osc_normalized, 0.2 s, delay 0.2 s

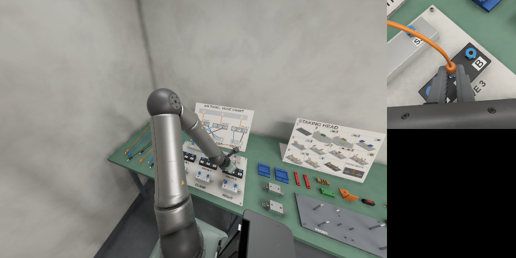R -67 -444 70, -41 -50 -77, -78 63 0, 11. Base. Head -67 39. Camera -33 72 729, 31 -71 -63, -92 -40 0

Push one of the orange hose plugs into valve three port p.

[0.000, 0.001, -0.052, 0.000, 0.000, 0.000, 0.99, 0.000, 0.000, 0.000, 0.000, 0.000]
